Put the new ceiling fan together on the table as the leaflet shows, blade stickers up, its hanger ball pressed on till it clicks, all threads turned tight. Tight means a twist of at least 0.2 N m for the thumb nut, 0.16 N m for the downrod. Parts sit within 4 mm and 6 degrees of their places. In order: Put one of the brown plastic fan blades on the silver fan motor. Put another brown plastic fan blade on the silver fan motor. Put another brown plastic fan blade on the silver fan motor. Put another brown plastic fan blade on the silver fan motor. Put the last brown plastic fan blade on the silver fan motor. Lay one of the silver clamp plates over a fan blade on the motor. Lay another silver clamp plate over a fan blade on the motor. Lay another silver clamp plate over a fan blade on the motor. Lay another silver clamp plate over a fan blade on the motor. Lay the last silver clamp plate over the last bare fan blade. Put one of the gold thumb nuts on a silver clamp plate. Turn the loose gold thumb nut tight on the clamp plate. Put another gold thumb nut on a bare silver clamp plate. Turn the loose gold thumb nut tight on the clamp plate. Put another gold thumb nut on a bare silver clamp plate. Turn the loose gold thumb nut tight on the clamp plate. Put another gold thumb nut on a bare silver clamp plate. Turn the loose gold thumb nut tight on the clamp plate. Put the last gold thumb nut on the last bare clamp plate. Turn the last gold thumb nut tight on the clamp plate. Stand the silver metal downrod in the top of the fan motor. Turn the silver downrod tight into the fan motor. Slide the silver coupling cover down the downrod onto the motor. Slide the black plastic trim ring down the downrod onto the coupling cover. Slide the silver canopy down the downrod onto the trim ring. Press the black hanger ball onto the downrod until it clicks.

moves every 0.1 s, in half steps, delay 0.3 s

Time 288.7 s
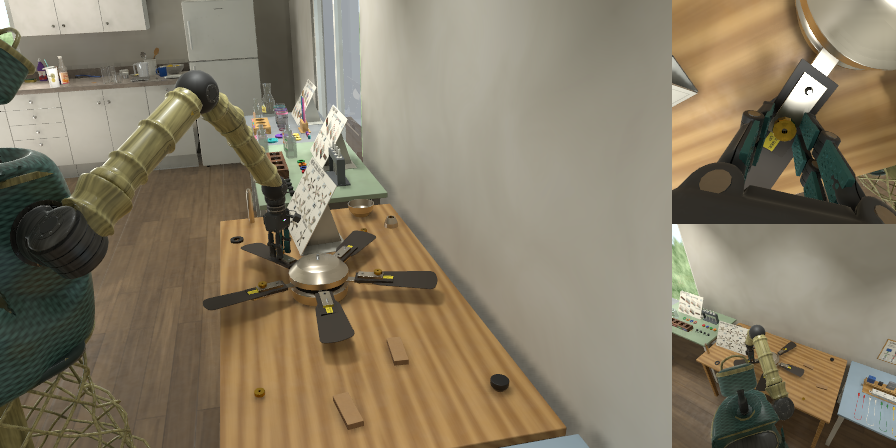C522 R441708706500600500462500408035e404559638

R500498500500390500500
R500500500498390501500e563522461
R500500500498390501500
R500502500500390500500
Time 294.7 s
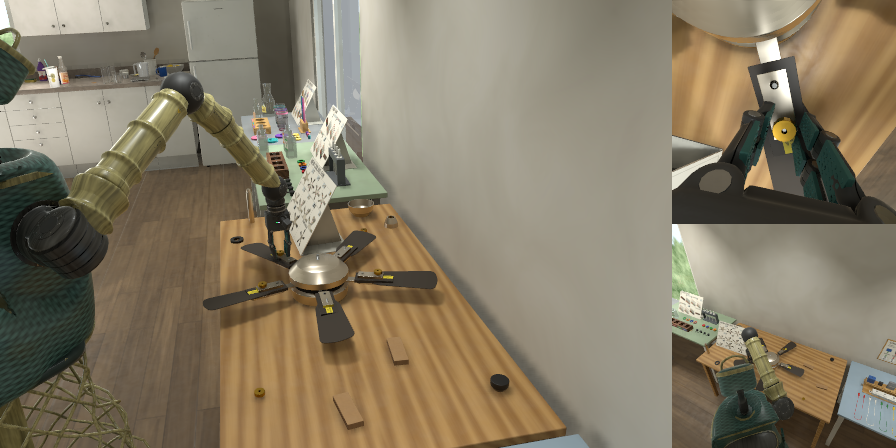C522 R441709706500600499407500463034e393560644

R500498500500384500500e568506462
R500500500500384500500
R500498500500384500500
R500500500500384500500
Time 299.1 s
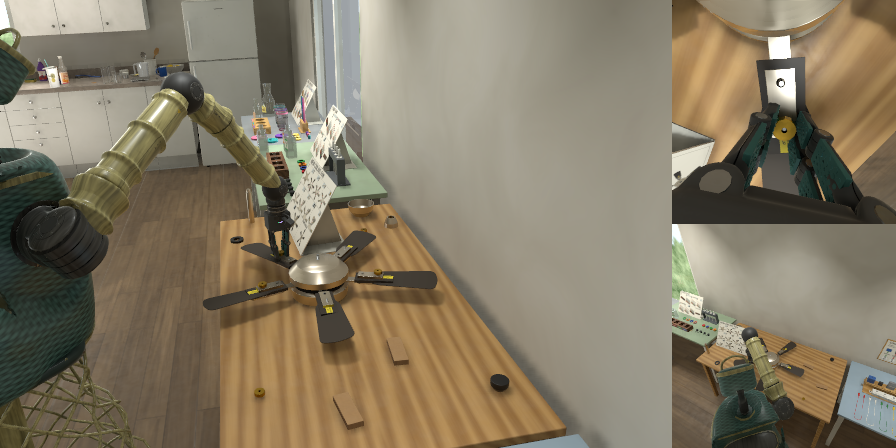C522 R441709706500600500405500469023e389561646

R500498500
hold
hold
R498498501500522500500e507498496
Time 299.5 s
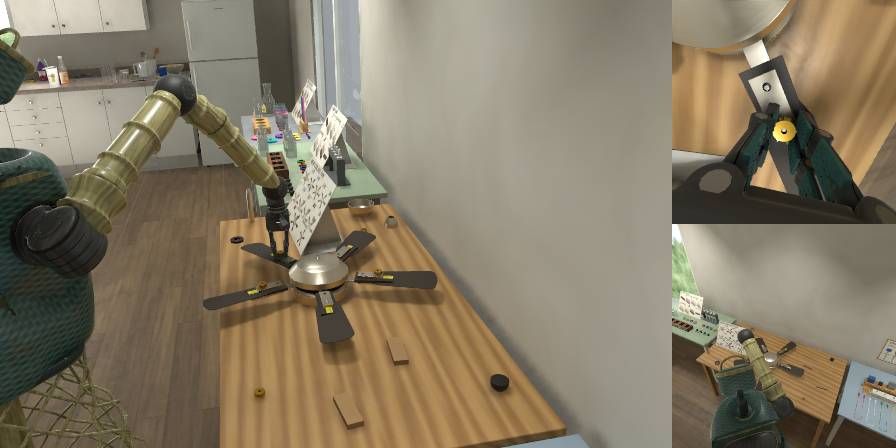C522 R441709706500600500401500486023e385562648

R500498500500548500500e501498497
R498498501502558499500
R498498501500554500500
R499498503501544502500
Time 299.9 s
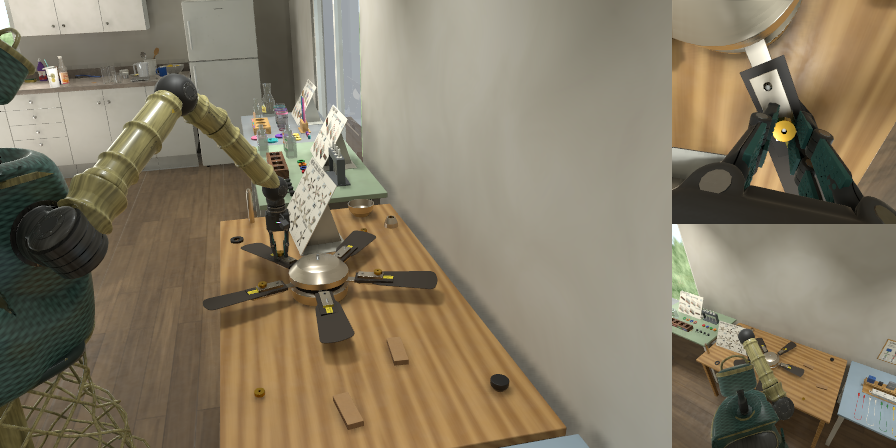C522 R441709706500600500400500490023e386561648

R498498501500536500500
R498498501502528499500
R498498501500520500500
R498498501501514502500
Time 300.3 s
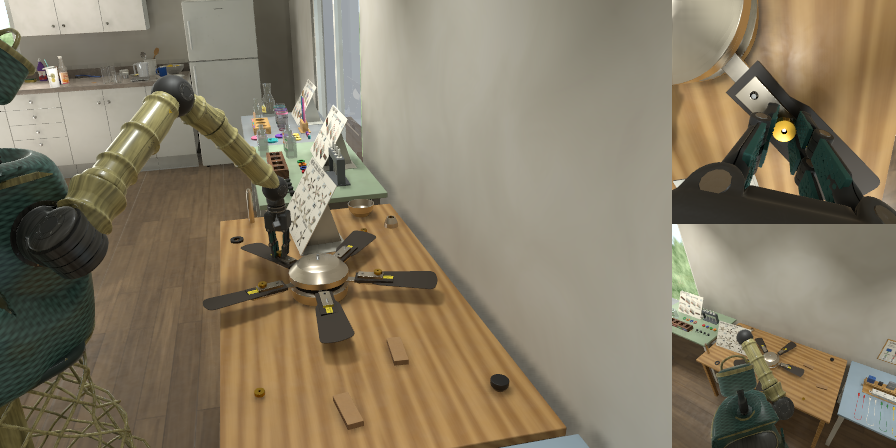C522 R441709706500600500403500526024e383563649

R498498501503512501500
hold
hold
R498498501500502500515
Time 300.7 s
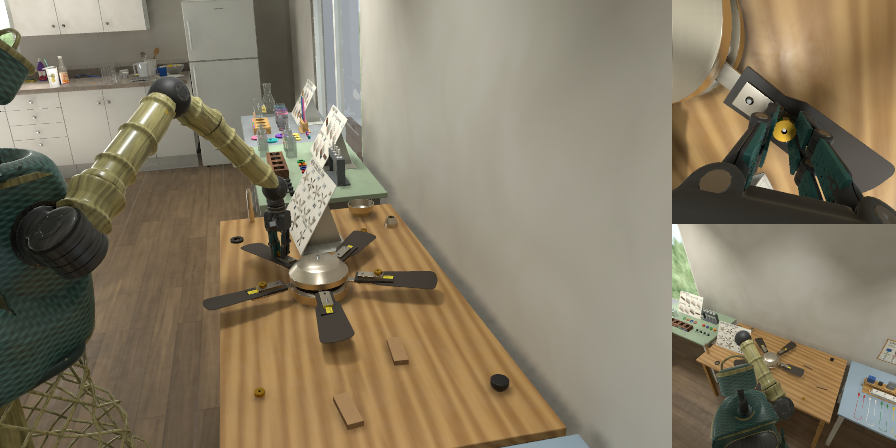C522 R441709706500600500408500540023e380563651

hold
hold
hold
hold
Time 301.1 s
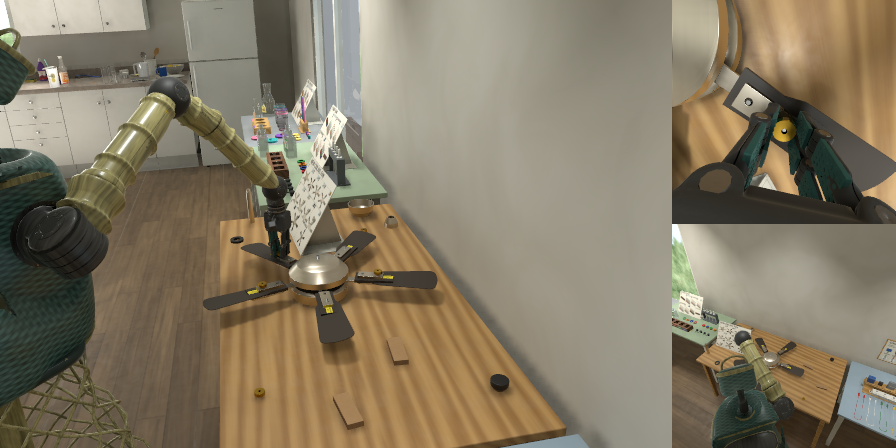C522 R441709706500600500409500542025e380564651

hold
hold
R499486498
R500470494500496500500
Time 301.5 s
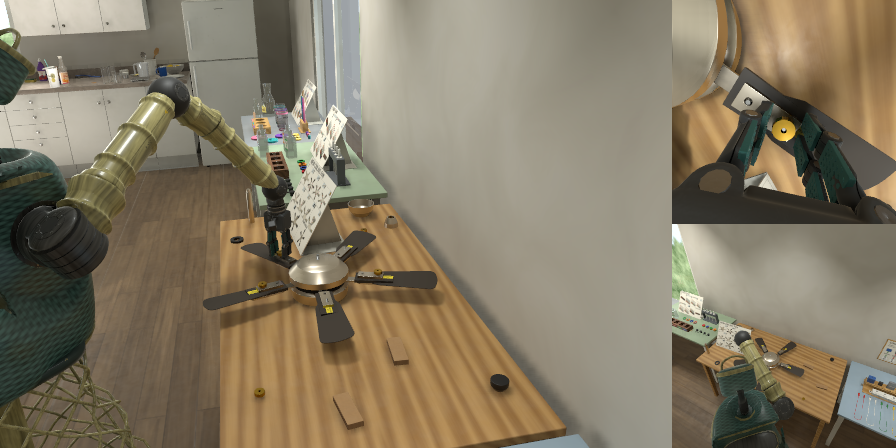C522 R441709706500600500409500542038e379564651

R500454475500482500500
R498448448500464500508
R501454416500442500500
R501468391501424502500e564416417
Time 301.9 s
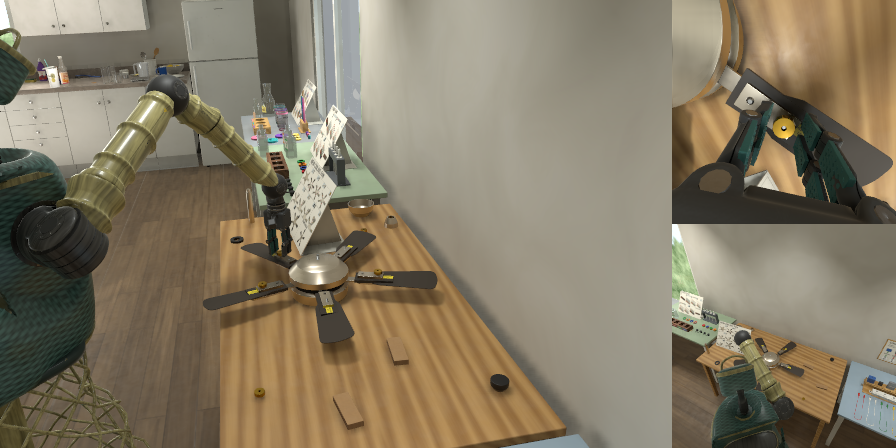C522 R441706706500600500409500542038e379561650

R500480380501414502500e578422408
R499488379500412500500e578434408
R497496377497412499500e577448411
R498504379498414501500e575462411
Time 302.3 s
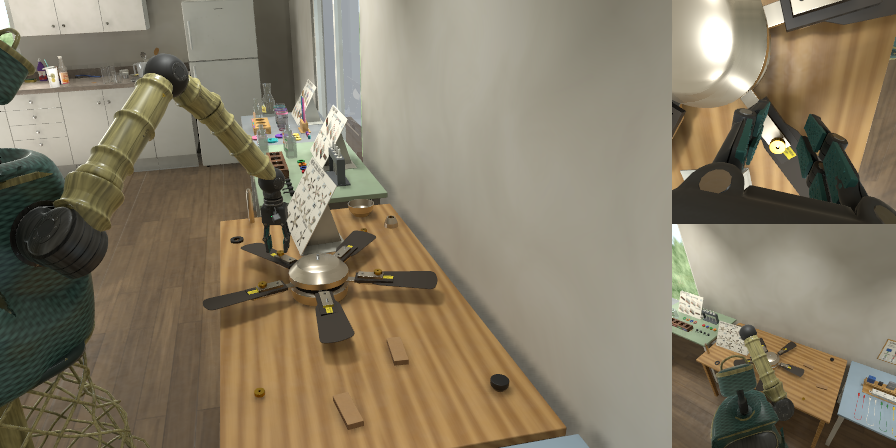C522 R441697689500600501400500502046e386545637

R499512379498414501500e574472414
R501516376498414501500
R499516379498414501500
R498516381499414498500
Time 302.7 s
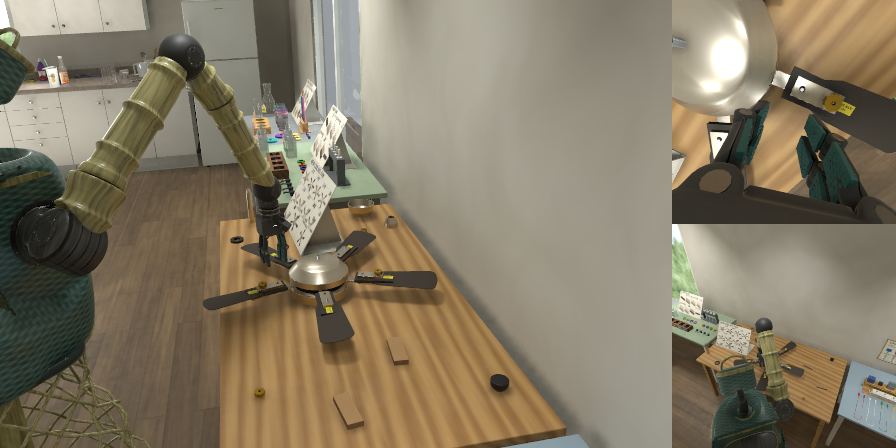C522 R440696663500600501420501440046e403533617

R498518381499414498500
R499522379497414499500
R499522379498414501500
R498524379498416501500
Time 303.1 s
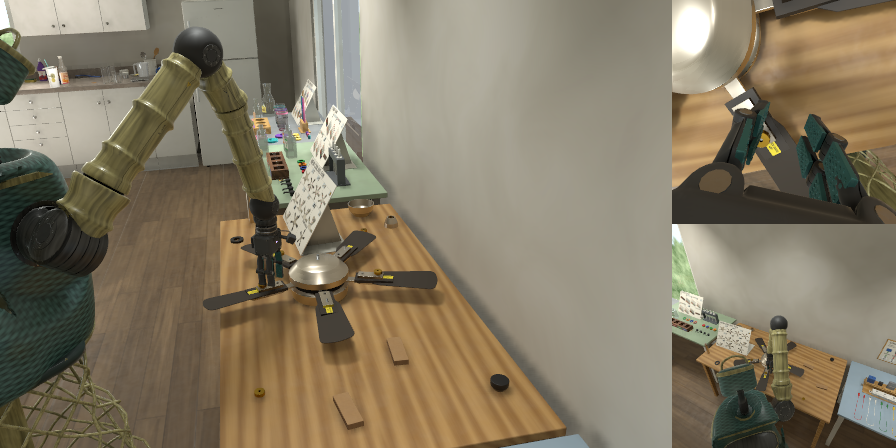C522 R440699637500600501473501404046e417529599

R498524379497416499500
R498522379499414498500
R498522379499414498500
R499522377497414499500
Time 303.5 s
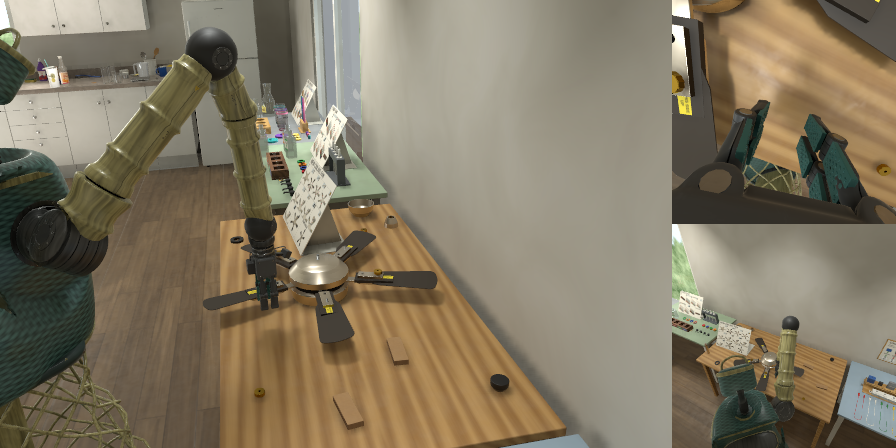C522 R440704610499600501536501407046e427529584

R500522380497414499500e497522556
R498522381497414499500e480544615
R497522384497416499500e482572642
R497522385499418498500e499592624
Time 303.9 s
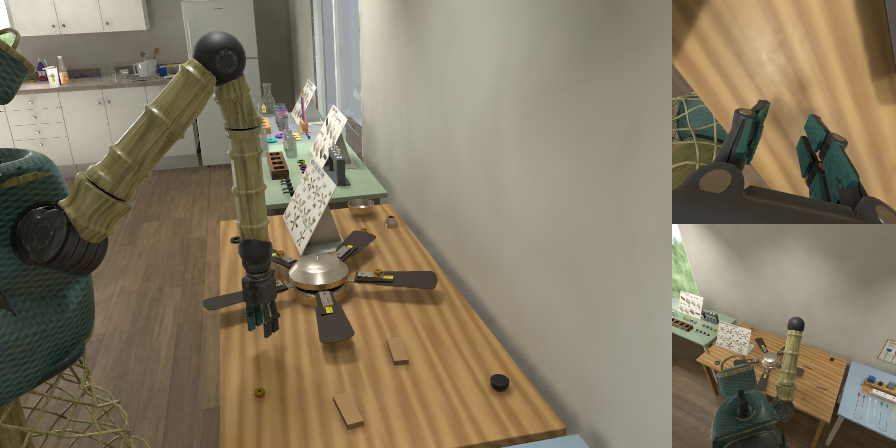C522 R439709584499600501586501448046e433531579

R502518401499430498500
R502516420499444498500
R500510446497462499500
R498506467497478499500
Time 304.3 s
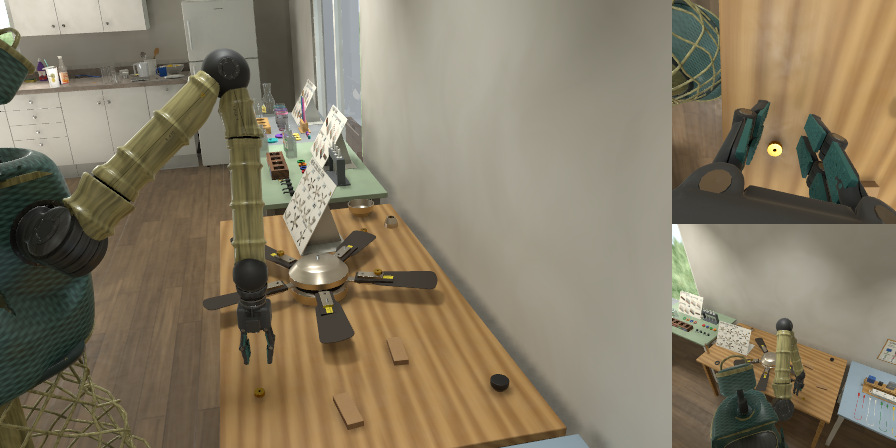C522 R439714559499600501600501509046e431545602

R498502486499490498500
R499500496499496498500
hold
hold
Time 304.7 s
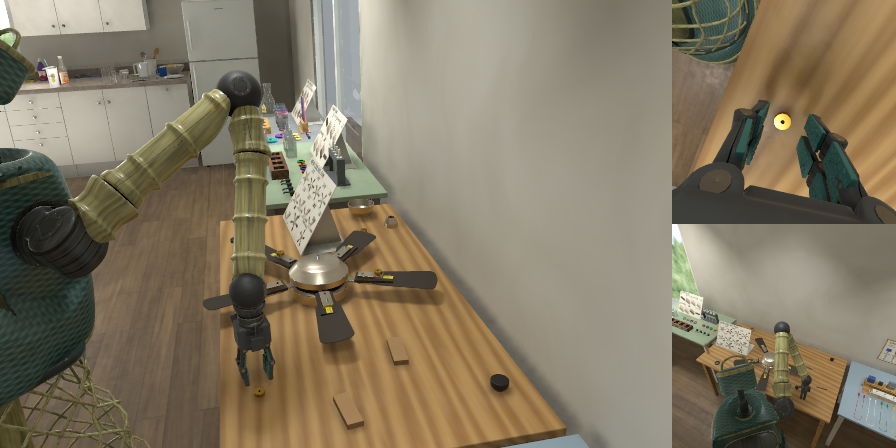C522 R439716546499600501592501539046e436557609

hold
hold
R500500500
hold
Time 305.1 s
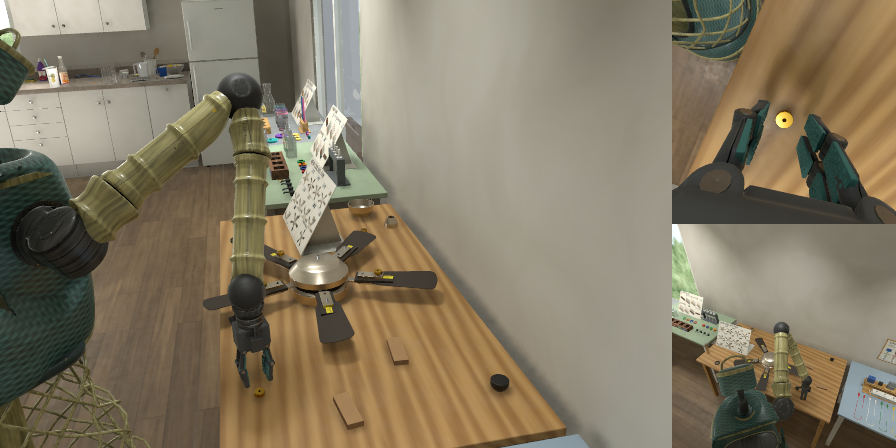C522 R439716545500600500591500541046e435558610

R500500500
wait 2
R502510499
R503524497
R503538495
R503546495
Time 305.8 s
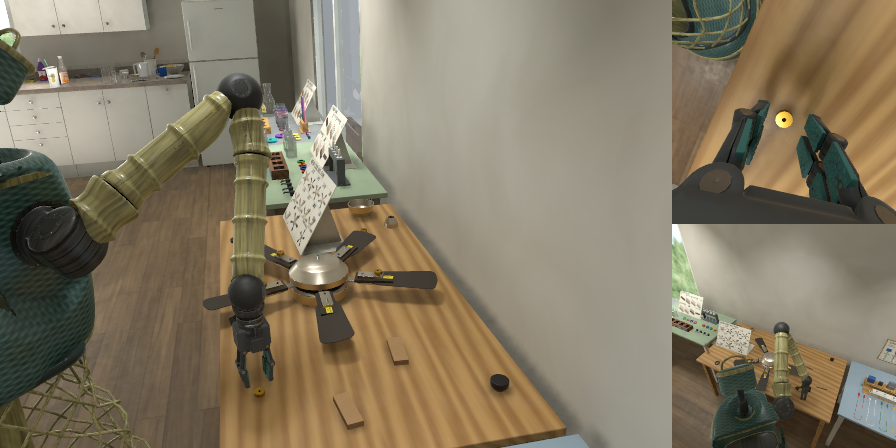C522 R439717545500600500591500541046e436558610

R501540497
R500528500500500500500
R498514501
hold
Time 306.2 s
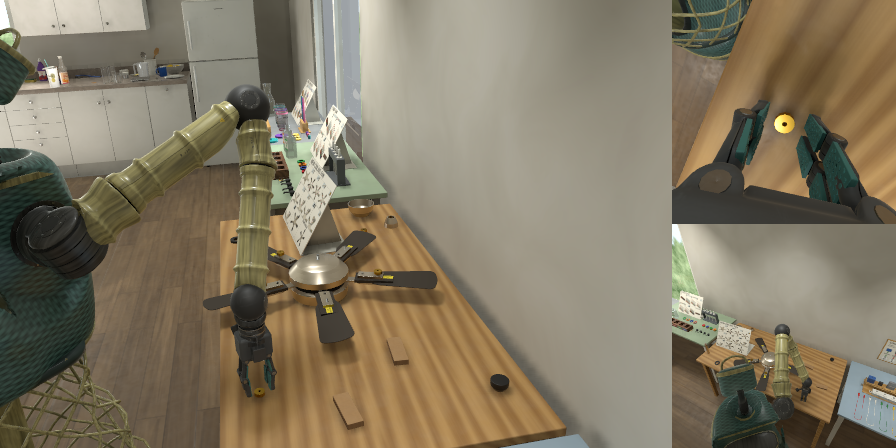C522 R440724544500600500591500541046e440567611

hold
R500498500500500500468
hold
hold
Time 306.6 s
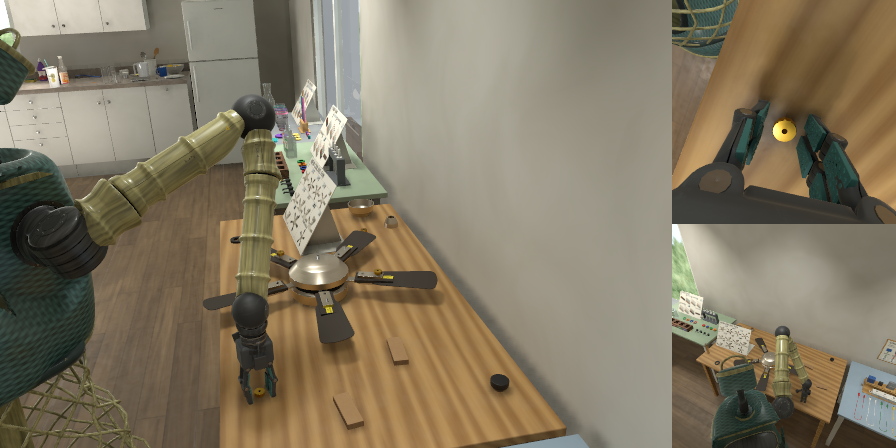C522 R440728544500600500591500541046e442571612

hold
hold
hold
R500484500
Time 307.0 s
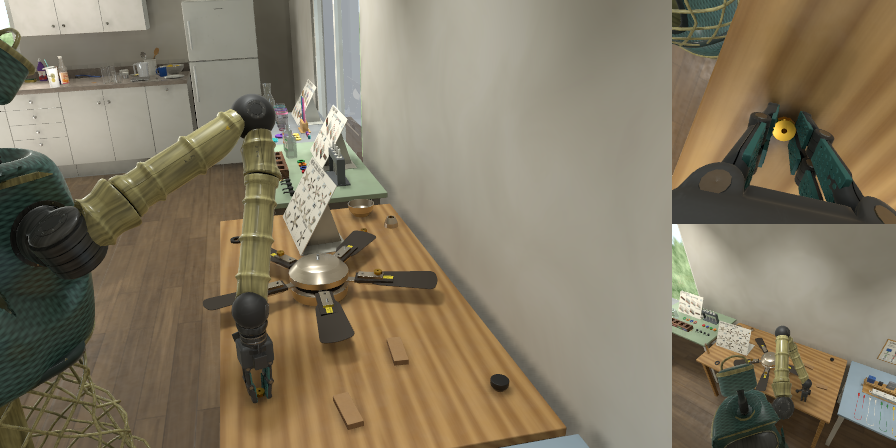C522 R440728544500600500591500541024e442571612

R502468506500496500500
R509454522500482500500
R518448545500464500500
R532454574498440501500
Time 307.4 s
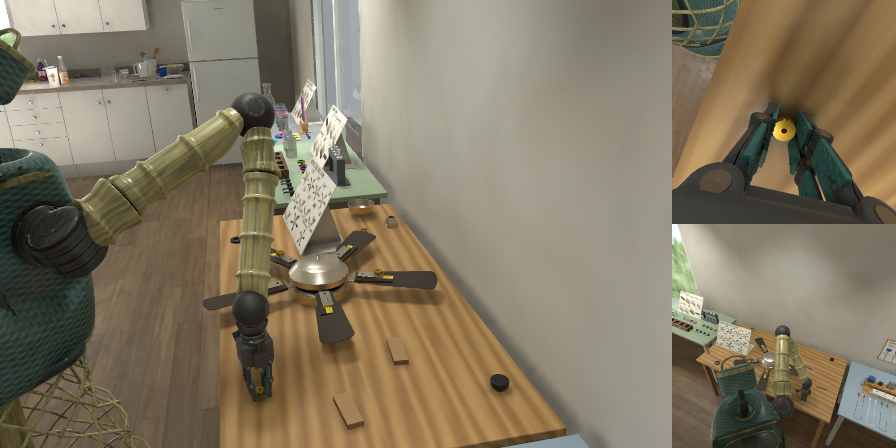C522 R440726544500600500591500541023e442570612

R543464597498420501500
R551468610500412500500
R551470608502412499500
R550470606502412499500
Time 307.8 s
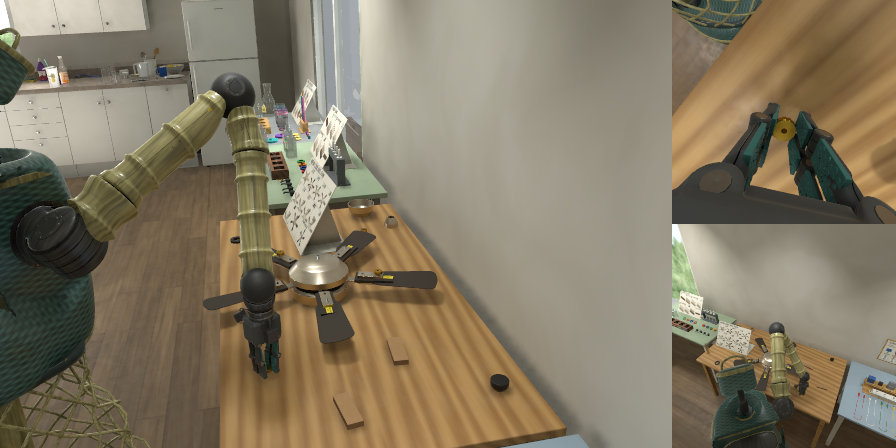C522 R446716556499600500572501570023e430558617

R551470608502412499500
R549472608502412499500
R551472608502412499500
R550476604502414499500
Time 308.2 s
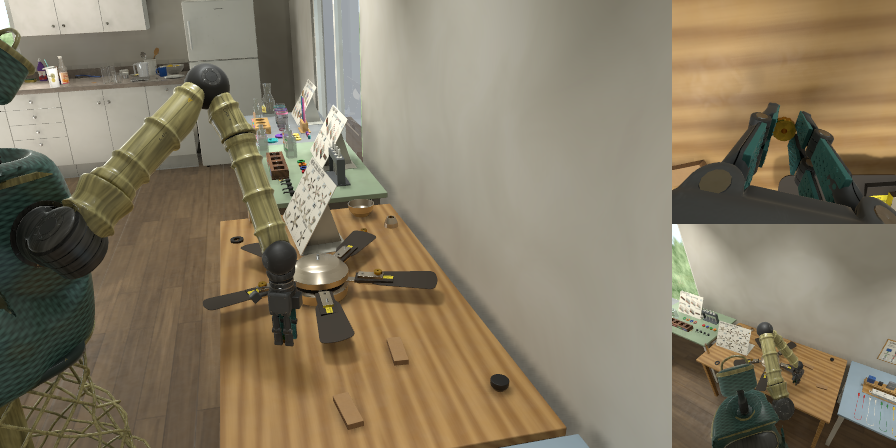C522 R457710579499600499513501599023e412554629

R546482601502418499500
R540490588502430499500
R532496569502442499500
R523498547502460499500
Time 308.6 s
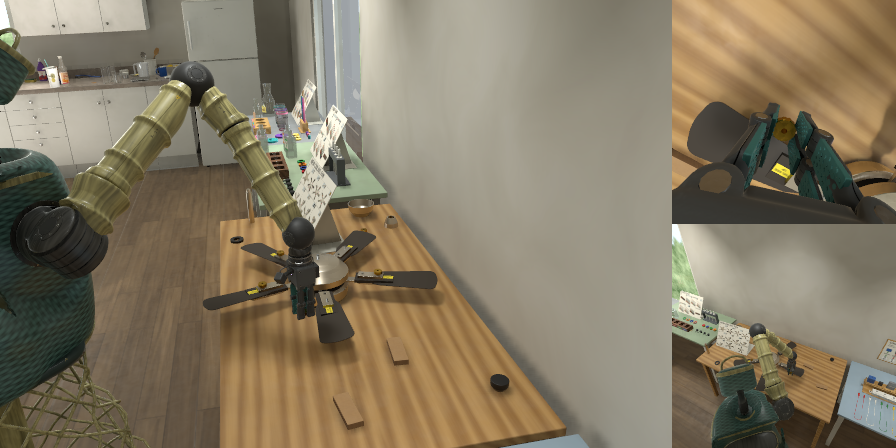C522 R468704603500600499449500586023e401553635

R513500527500476500500
R506500513
hold
R500498500502500499500
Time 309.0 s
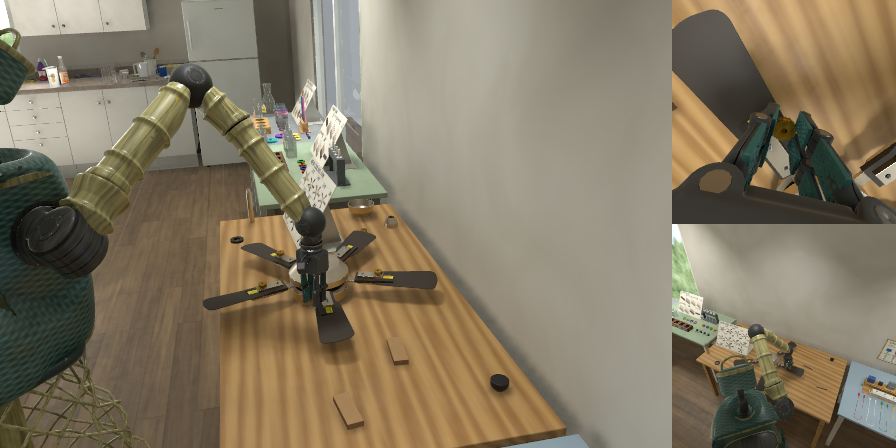C522 R474703616500600500420500561023e399554637

hold
hold
hold
R508500506
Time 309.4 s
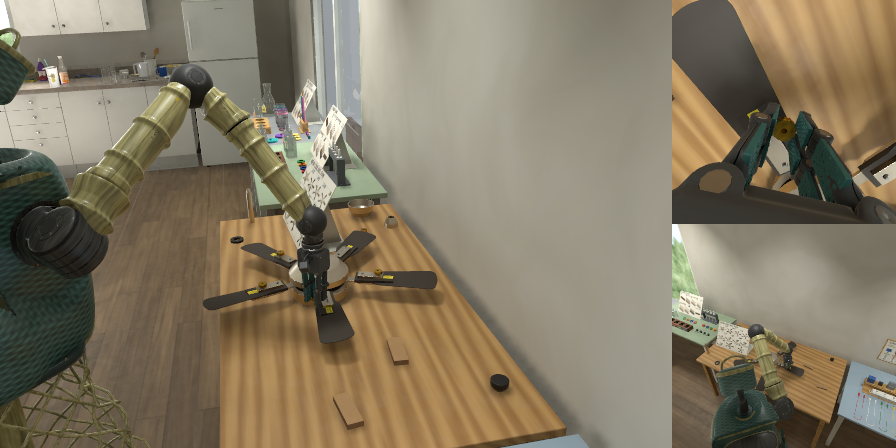C522 R475704617500600500419500558023e400554637

R517498514
R529498525
R536500528
R528504523499500498500
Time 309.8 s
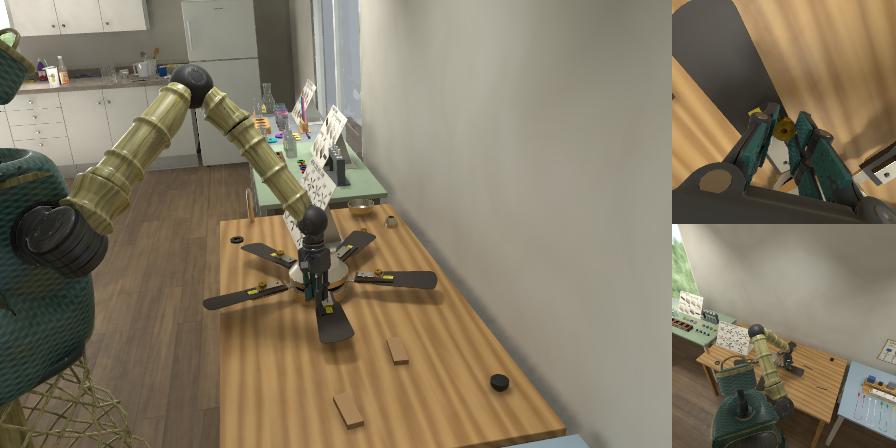C522 R476704618500600500419500558023e400554637

R516506512
R506502505
R501500502
hold
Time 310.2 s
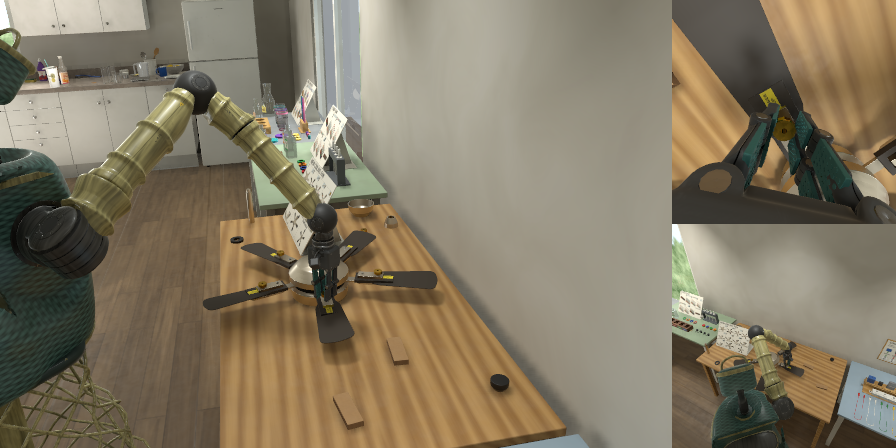C522 R482704623500600500419500558023e401559640

hold
R500500500
R500504500
R500508500
R500510500
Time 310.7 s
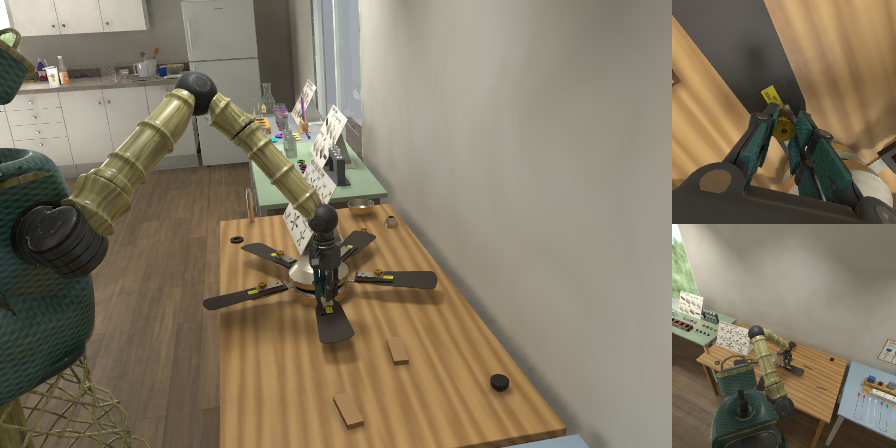C522 R483705623500600500419500558023e401560640

R500508500
R500498500
hold
hold
